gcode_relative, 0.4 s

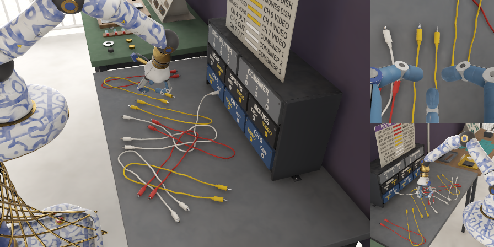R 528 58 924, -16 42 -89, 92 39 2, 28, tips 0 -22 133, 19 11 133, -19 11 132. Base. Camera 318 -1067 1628, 23 76 -60, 96 -29 -1

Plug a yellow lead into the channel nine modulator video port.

G91 G1 X-21.4 Y12.0 Z-24.6 A7.1 B-5.2 C27.8 S28.0
